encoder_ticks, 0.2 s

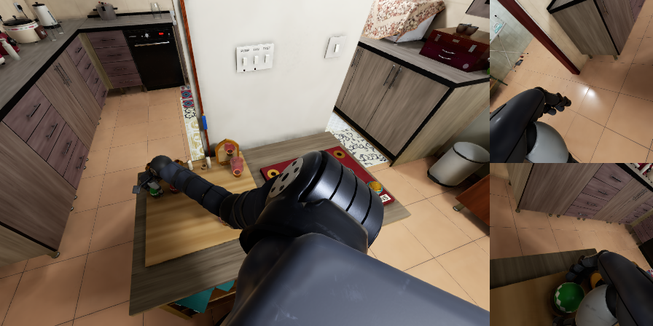R joints 28 13 -1 64 15 -56 -5, 651 -312 38, 0 0 -100, 100 0 0, 54, tips 15 12 124, 24 81 126, 6 82 126, -10 41 66, -22 39 60. L joints 60 92 -67 141 52 -69 69, 400 340 297, 0 0 -100, -98 -20 0, 96, tips 15 12 123, 21 -106 124, 4 -106 125, -13 -107 122, -28 -104 102. Torso joints 815. Base. Head -61 47. Camera 88 -70 726, 33 -60 -73, -88 -48 0
2364,2195,2035,2779,2222,1415,1986,54,15,12,124,24,81,126,6,82,126,-10,41,66,-22,39,60,2734,3099,1290,3655,2637,1265,2830,96,15,12,123,21,-106,124,4,-106,125,-13,-107,122,-28,-104,102,815,0,0,2048,1349,2584

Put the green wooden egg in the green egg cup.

2364,2195,2035,2780,2222,1414,1987,37,15,24,124,24,69,126,6,70,126,-10,41,66,-21,39,60,2734,3099,1290,3655,2637,1265,2830,96,15,12,123,21,-106,124,4,-106,125,-13,-107,122,-28,-104,102,815,0,0,2048,1349,2583
